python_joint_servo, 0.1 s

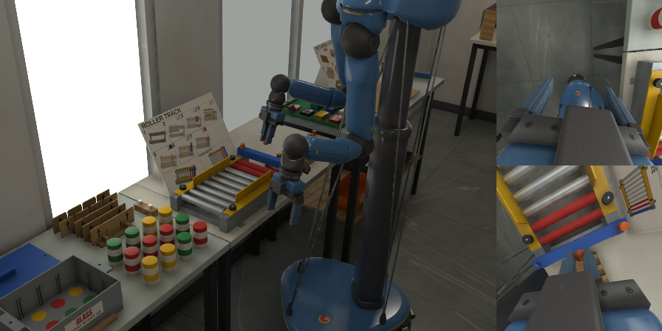R joints -16 -22 133 6 -96 -21, 329 -121 154, 22 17 -96, 62 -79 1, 18. L joints 40 -15 127 1 -102 -2, 304 399 147, 14 10 -98, 62 -79 0, 94. Torso joints 777. Base. Camera 454 1848 1081, -3 -88 -47, -100 2 2
right.servo_j([-0.281, -0.387, 2.318, 0.100, -1.668, -0.363])
right.gripper.move(0.018)
left.servo_j([0.693, -0.260, 2.218, 0.009, -1.782, -0.026])
left.gripper.move(0.094)
torso.move(0.777)
base.move(0.000, 0.000, 0.000)

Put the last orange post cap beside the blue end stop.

right.servo_j([-0.503, -0.443, 2.351, 0.102, -1.653, -0.360])
right.gripper.move(0.000)
